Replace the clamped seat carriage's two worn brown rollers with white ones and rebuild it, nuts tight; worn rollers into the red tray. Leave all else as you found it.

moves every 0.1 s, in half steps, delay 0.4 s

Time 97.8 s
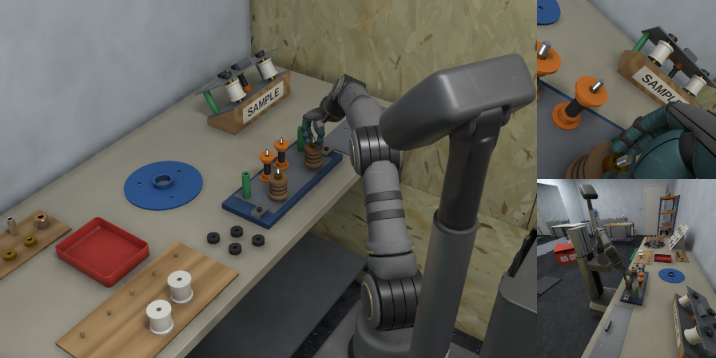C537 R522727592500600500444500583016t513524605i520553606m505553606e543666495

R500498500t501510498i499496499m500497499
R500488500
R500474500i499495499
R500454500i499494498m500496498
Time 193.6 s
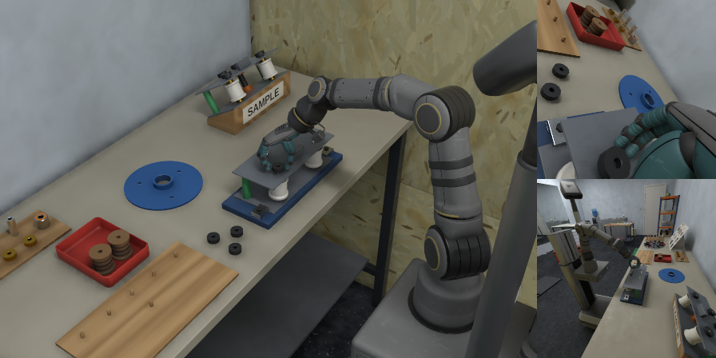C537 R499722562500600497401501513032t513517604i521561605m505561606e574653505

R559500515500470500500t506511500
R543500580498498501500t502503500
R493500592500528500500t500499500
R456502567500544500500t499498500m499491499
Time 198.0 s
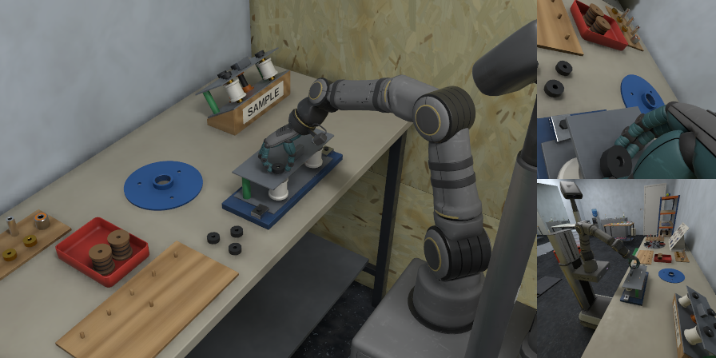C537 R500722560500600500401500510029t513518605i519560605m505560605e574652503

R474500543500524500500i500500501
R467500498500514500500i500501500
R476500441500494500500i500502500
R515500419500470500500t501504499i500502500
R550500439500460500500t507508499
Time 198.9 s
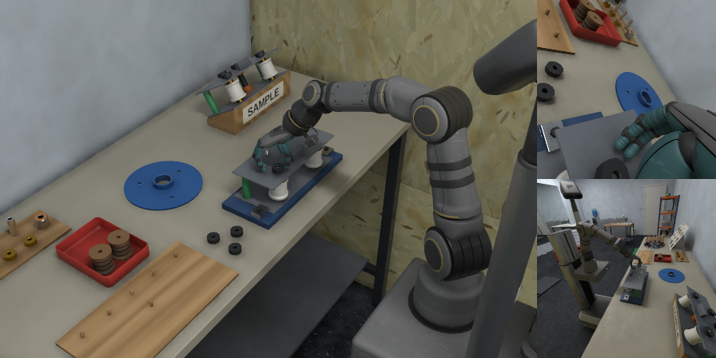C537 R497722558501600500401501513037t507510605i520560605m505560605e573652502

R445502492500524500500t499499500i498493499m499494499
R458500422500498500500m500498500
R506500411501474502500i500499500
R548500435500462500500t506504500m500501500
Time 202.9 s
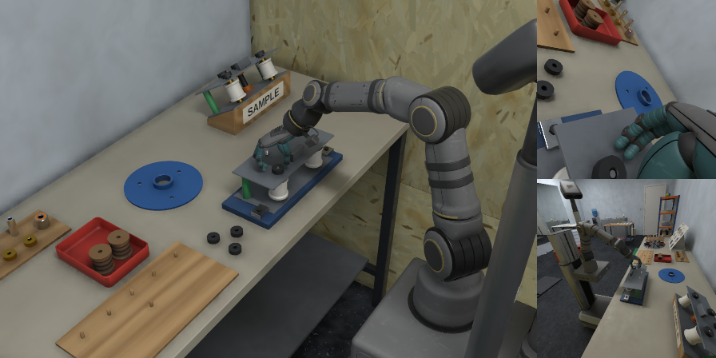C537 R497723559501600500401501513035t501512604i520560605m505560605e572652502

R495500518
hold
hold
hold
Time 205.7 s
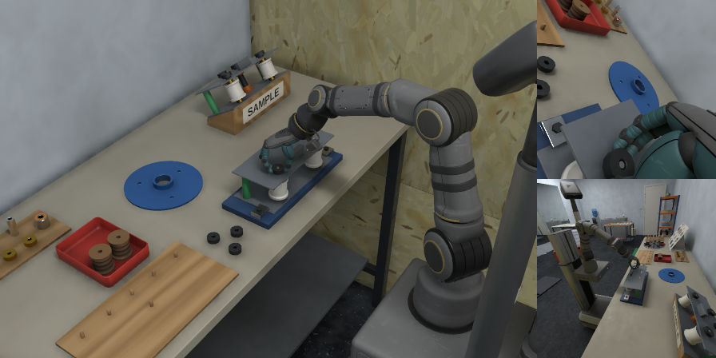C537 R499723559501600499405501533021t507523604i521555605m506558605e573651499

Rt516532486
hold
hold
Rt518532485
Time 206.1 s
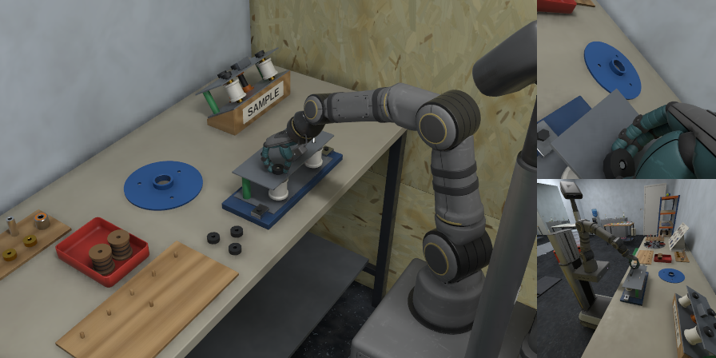C537 R499723559500600500416500554021t506523604i521554605m506558605e573650494

Rt514525491i497490497m499486495
Rt505509498i499496499m499495498
Rt499500500i500501500m500501500
Rt499499500i500501500m500501500
Rt500499500i500502500m500502500
Rt500498500i500502500m500502500
R500500500t501494500i499505500m500505500
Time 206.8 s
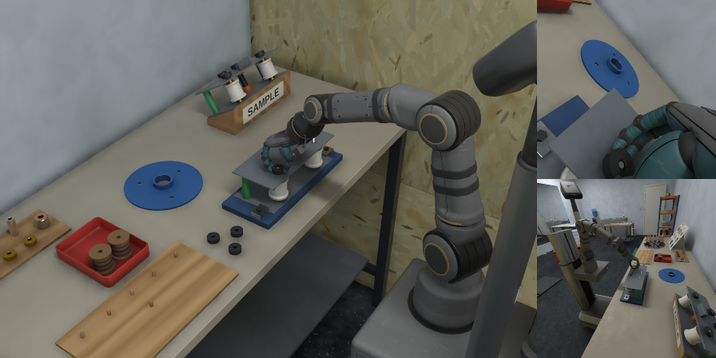C537 R499723559500600500417500556022t507522604i521555605m506558606e573650494

Rt504492500i499508500m500506500
Rt505495500m500503500
R500500500i499503500
R500496500t503501500
R497474495500504500500
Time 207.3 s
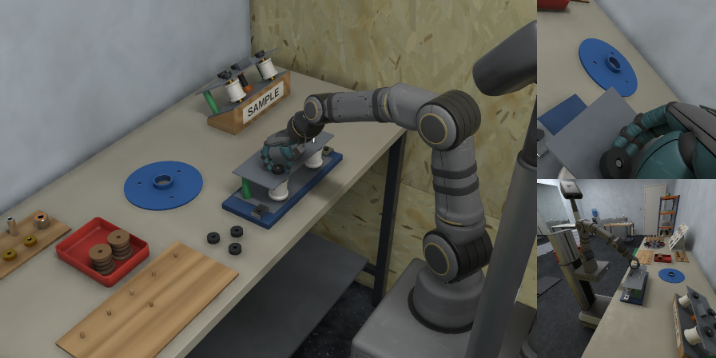C537 R500723560500600500417500556029t506519604i521559605m506561606e573650494

R485452486500510500500t501500500m499500500
R459454455500524500500t501500500
R430472424500542500500
R410508399500558500500
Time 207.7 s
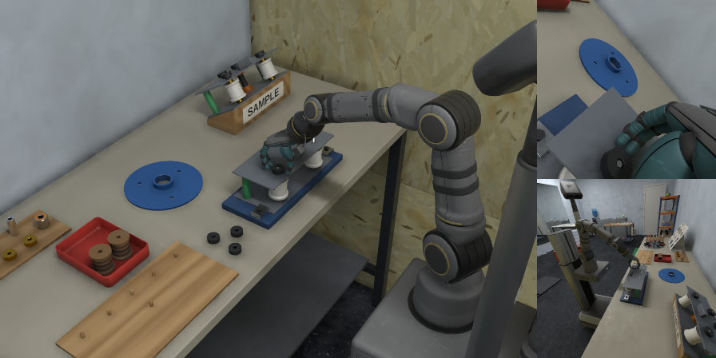C537 R500723560500600500417500556038t511514604i520565605m506564606e573650494

R401536393500568500500
R406570400501574502500
R414592411502574503500
R436608432502566503500
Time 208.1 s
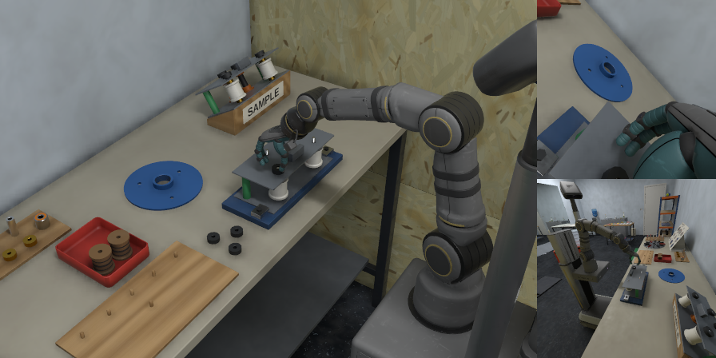C537 R495717555501600500423501564037t512514604i520564605m505564606e573649490

R456606455504552502500
R478580476502534503500e441530509
R490548490
R498520497501508502500
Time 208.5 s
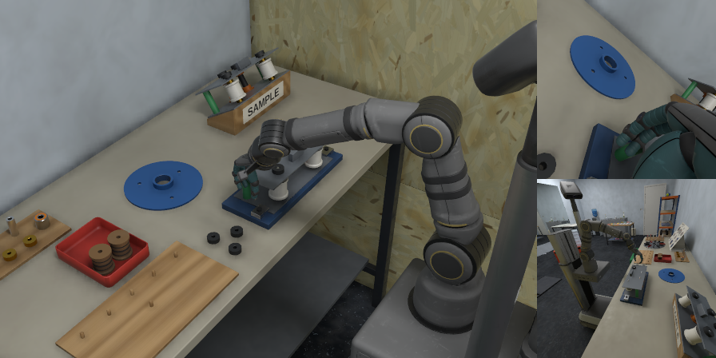C537 R481725539502600499451502587037t513514604i520564605m505564606e564651490

hold
hold
hold
R501516502
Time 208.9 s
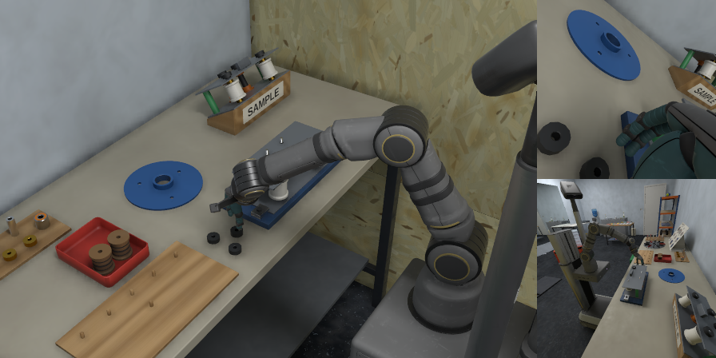C537 R475738533501600500471500596037t513514604i520564605m505564606e553656491

R501530502
R501542502
R500540500t500502500i500497500m500497500
R500530500498500501500t500505500i500495500m500494500
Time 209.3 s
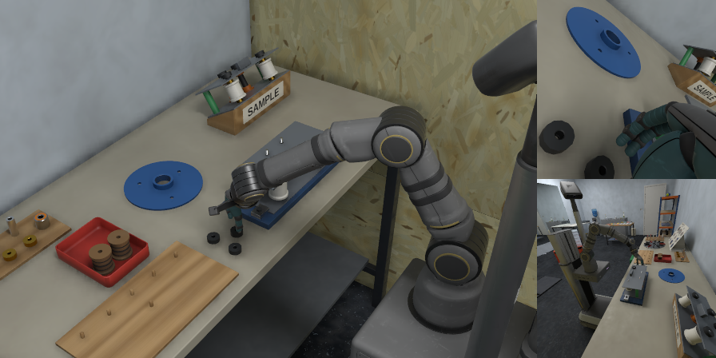C537 R475740533500600500473500596037t513514604i520564605m505564606e552656492

hold
Rt500504500i500495500m500494500
Rt500504500i500495500m500494500
Ri500495500m500494499
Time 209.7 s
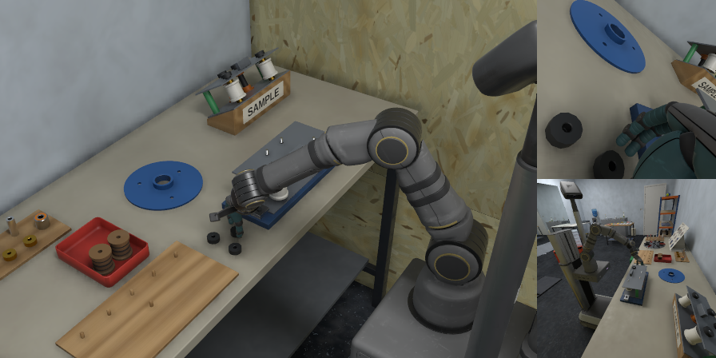C537 R475745533500600500473500596037t513514604i520564605m505564606e550658492

Rt500499500i500495500m500500499
Rt500502500i500499500m500498499
Rt501508498i500498499m500496498
Rt501514497i499496498m500493498
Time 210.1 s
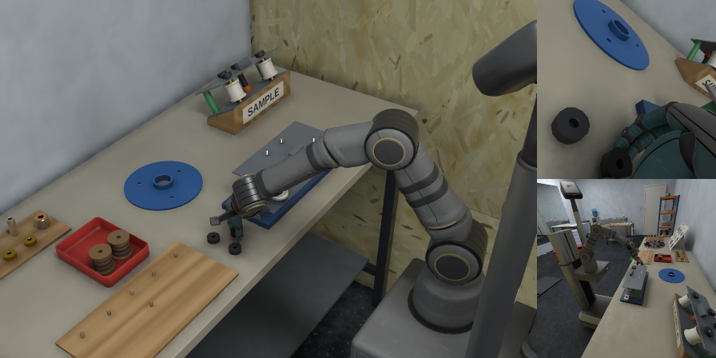C537 R475747533500600500473500596026t513519604i520558605m505557606e549658492

R501498502t501511498i499497499m500495499
R501490502i499496499m500494498
R501480502
R499468503m500494498
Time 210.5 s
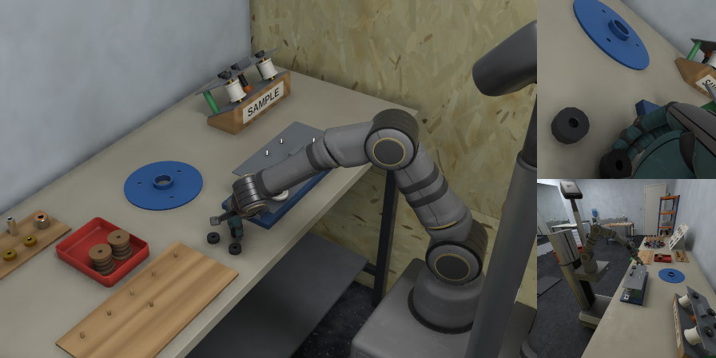C537 R475747533500600500473500596025t513518605i520556605m505556605e549658492

R499460503
R498466501
R500478500
Rt500510498
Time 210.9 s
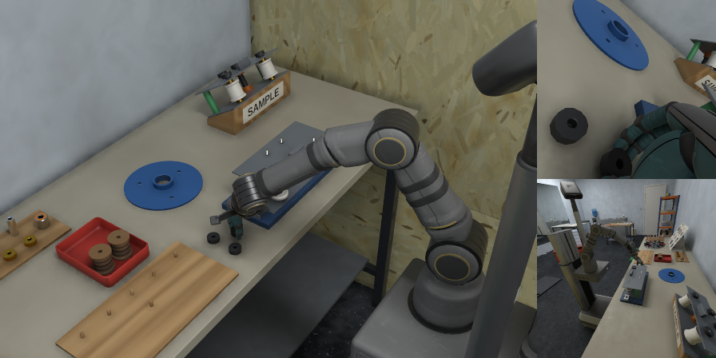C537 R475746533500600500473500596024t513520604i520556605m505556605e550658492

Rt500511498i500495499m500494498
hold
hold
R502472506500494500500
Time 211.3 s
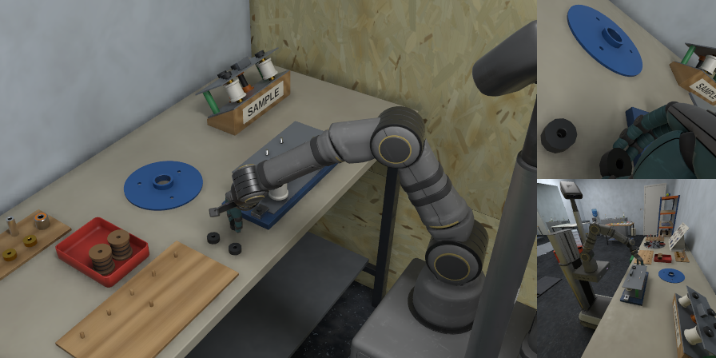C537 R475741533500600500473500596024t513519604i520556605m505555605e552657492

R504444512500486500500
R512410531500476500500
R522392556500464500500
R532392585500456500500
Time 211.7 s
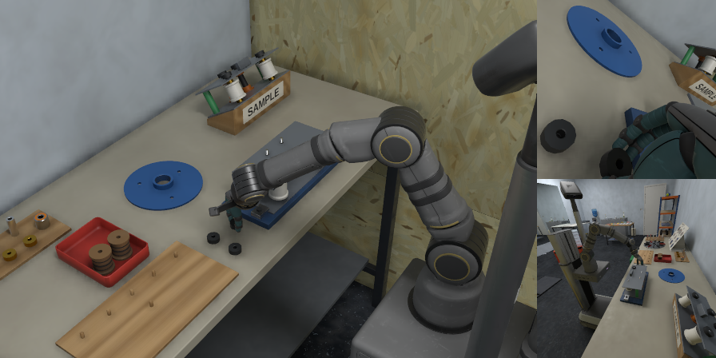C537 R475741533500600500473500596023t513520604i520556605m505555605e552657492

R542402610500448500500
R548424629500444500500
R552446642503442501500t501512497i499495499m500493498
R555468649503444501500t501514496m500492497
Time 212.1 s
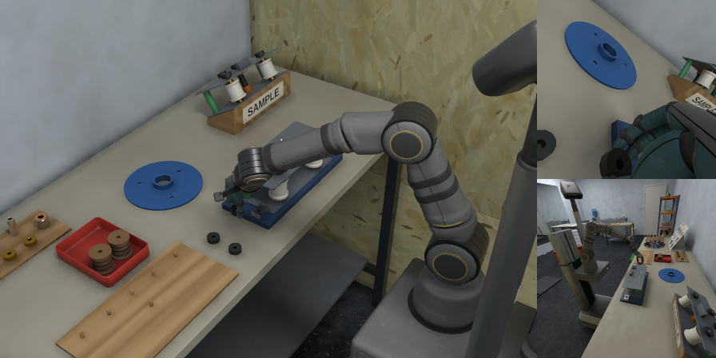C537 R476733535500600500466500594023t513520604i521556605m505555605e558654491

R557486648503448501500i499494498
R552500634501458502500t501513497
R543510611501468502500
R530512574501480502500
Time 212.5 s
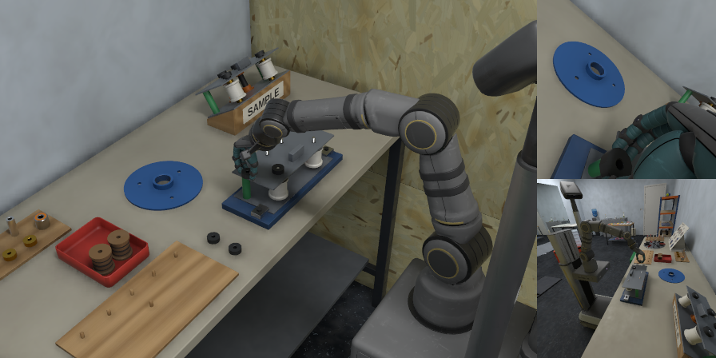C537 R483718553500600499439501579023t513520604i521556605m505555605e566652495

hold
hold
hold
hold
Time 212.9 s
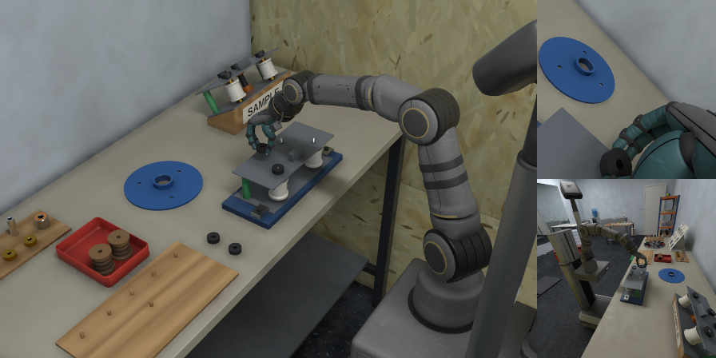C537 R490716572501600499423501564023t513520604i521555605m505555605e568655506

hold
R498506501
R498510501
R498514501
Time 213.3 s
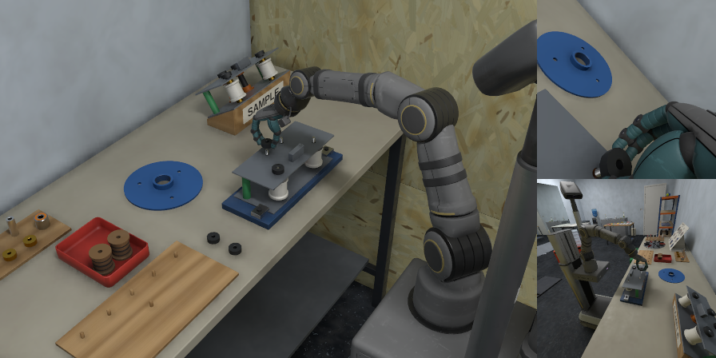C537 R493717579500600500419500559023t513520604i521555605m505555605e568657510

R498516501
R500518500
R500520500
R501516502
hold
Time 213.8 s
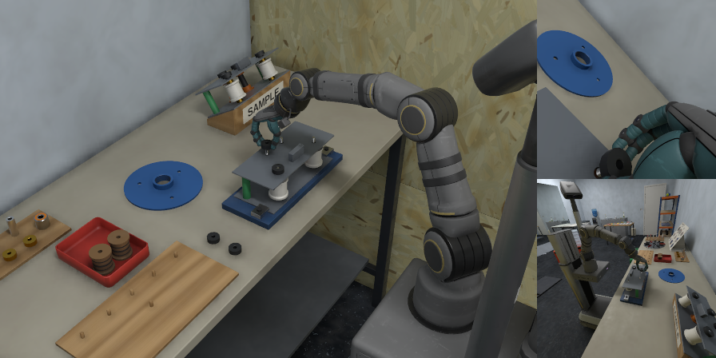C537 R493719579500600500419500559023t513520604i521555605m505555605e568657510

hold
hold
R500502500500518500500
R500502500500540500500
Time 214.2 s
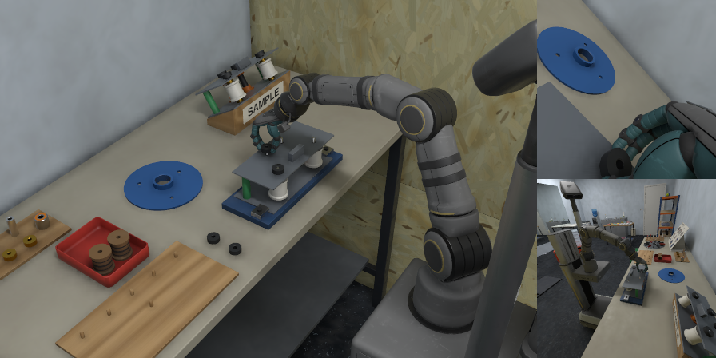C537 R493722579500600500419500559023t513520604i521555605m505555605e568657511

R500504500500574500500
R500502500500594500500t501510498i499496499m500494498
R500502500500582500500t501503500i500499500m500498500
Rt500499500i500501500m500501500
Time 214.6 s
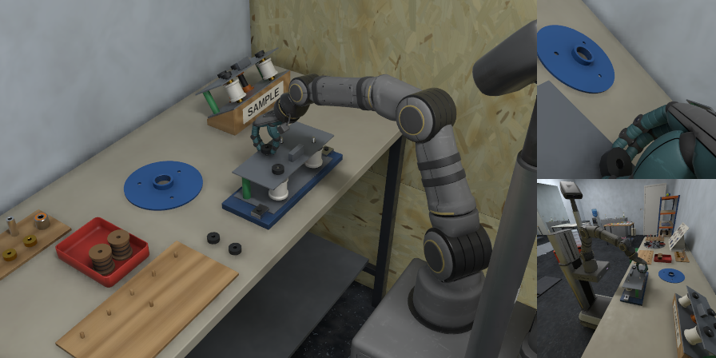C537 R493722579500600500421500562023t513520604i521555605m506555605e568657511

Rt501498500i500501500m500501500
Rt501498500i500502500m500502500
R501500502i500502500
Rt500499500
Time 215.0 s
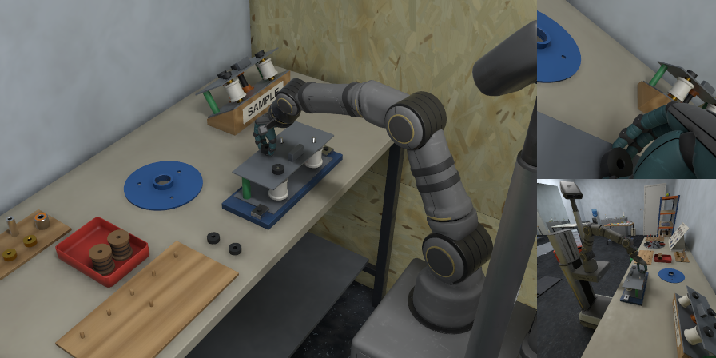C537 R493722579500600499453501588024t512519604i521556605m506556605e562656504

hold
R503498505t500501500i500502500m500503500
R515498526500506500500
R521498544502510499500i499502500
R482500527502500499500
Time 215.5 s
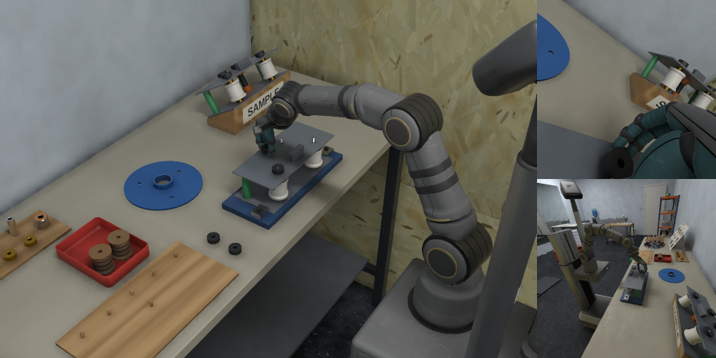C537 R493722579500600499459501591029t513517604i521558605m506558606e560656503

R437500490500486500500
R439500447500480500500t500506499
R474500423t506511500
R541500454501502502500t508514499
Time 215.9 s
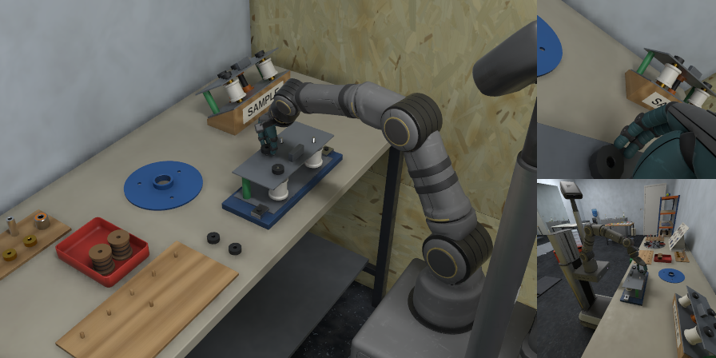C537 R494722582500600500461501592033t513515605i521560605m506561606e560657504

R592500502501518502500t503505500
R575500552500522500500t501500500
R534502576t499498500m498490498e493518539
R463502545499500498500t499498500i498492499
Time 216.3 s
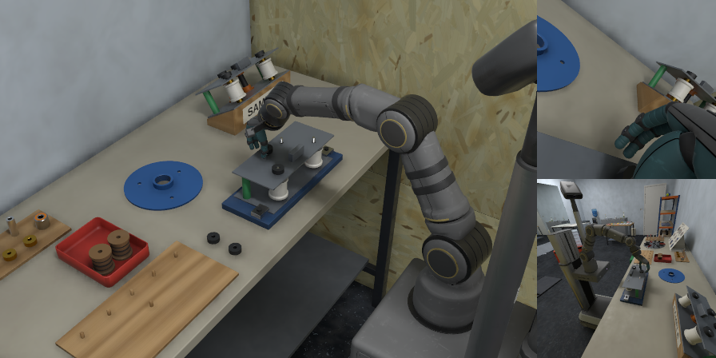C537 R488722576501600500454500589031t512517604i520561605m506561606e558657503

R411500498500484500500i500497500m499498499
R426502449500478500500
R469500424
R537500455501502502500t510510500
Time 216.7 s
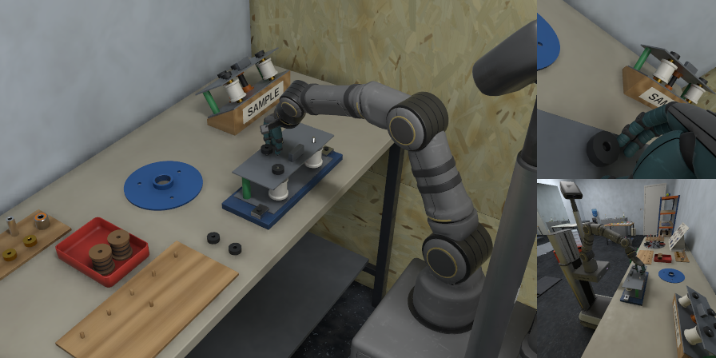C537 R498722581500600500462500592030t513520604i520563605m506562606e562655502

R590500503500518500500t504504500
R575500552500522500500t501501500
R534502574m499491499
R465502544499500498500i497493499m500494499
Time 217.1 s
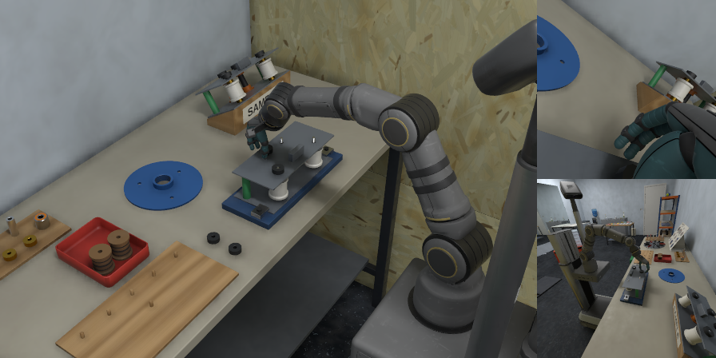C537 R488722576501600500454500589031t511516604i520560605m505560605e559657504

R411500498500484500500m500499500
R426500449500480500500
R469500424
R536500453501502502500t511511500i501500500
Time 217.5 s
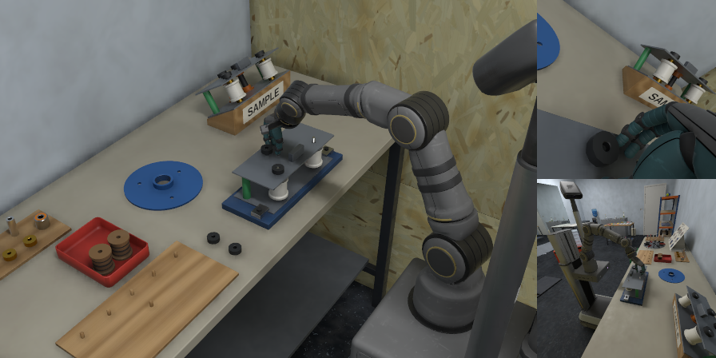C537 R497722582500600500462500593030t513518604i521561605m505561605e562655502

R589500502500516500500t504505500
R576500554500520500500t501501500
R535502575t499500500m499491498
R465502544499500498500i497493500m500494499
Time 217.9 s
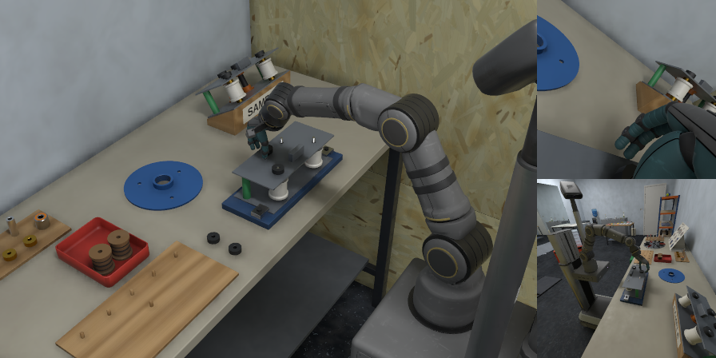C537 R488722576500600500455500589032t511516604i519560605m505560605e558657504

R411500498500484500500m500498500
R425500448500480500500
R469500424t507504501m500501500
R536500453500502500500t513511501
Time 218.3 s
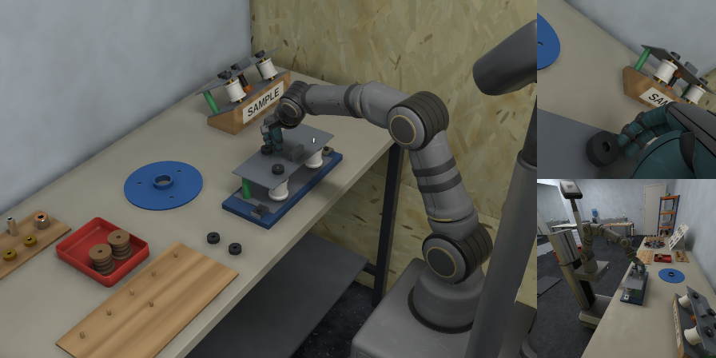C537 R497722582500600501462500593030t513518604i521562605m505561605e562655502

R590500503500518500500t505505500
R575500552498522501500t501501500
R534502576m498490499
R465500544499500498500m499493499
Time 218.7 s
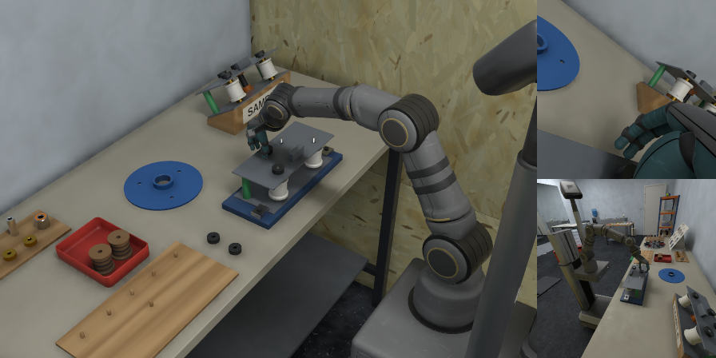C537 R488722576500600501454500589032t511516605i519560606m505560605e558657504

R411500498500482500500t499499500m500498500
R425502448500478500500
R469500424t507504500m500501500
R537500455500502500500t511511500
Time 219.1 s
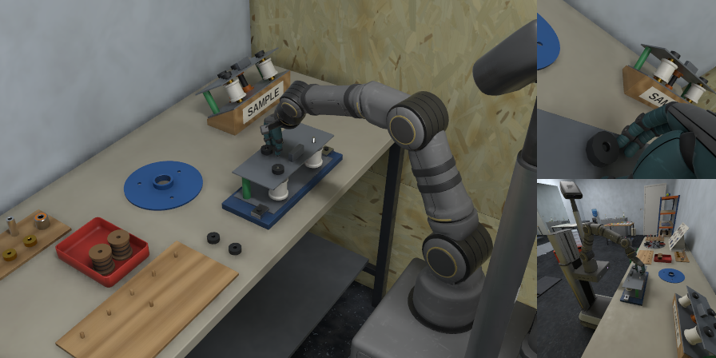C537 R497722582500600500463500593030t514518605i520561606m506561605e562655502

R587498498500516500500t504505500
R560498527t500501500
R513502530499506498500m498491498
R485502517m499491498
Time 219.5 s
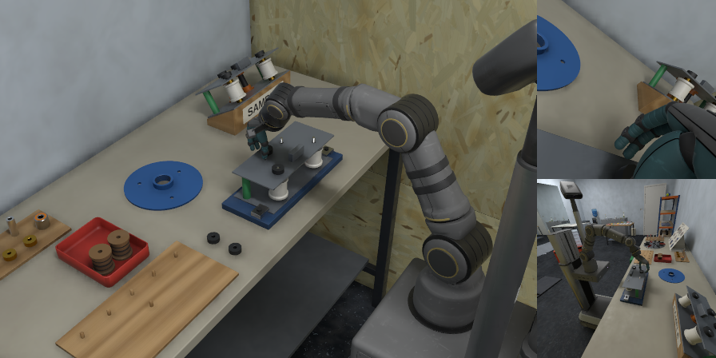C537 R488723576500600500454500589032t512516605i519560606m506560605e558657504

R477502509i499492499m500497500
Ri500494499m500499500
Ri500498499m500501500
Ri500501500m500501500
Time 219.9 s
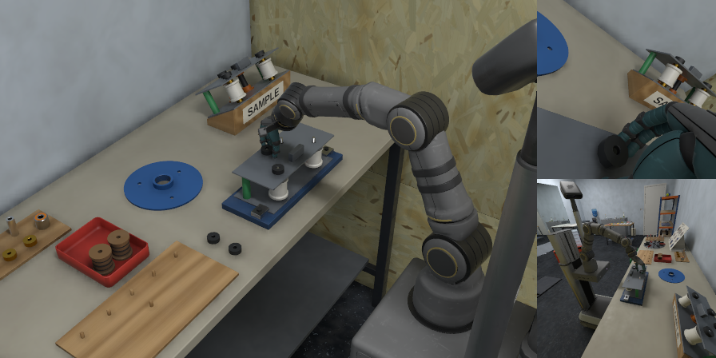C537 R496722578500600500460500591033t513518605i521567606m506562605e562655501

hold
R502500506
R515500529500506500500
R522500546500510500500
R482500527500502500500
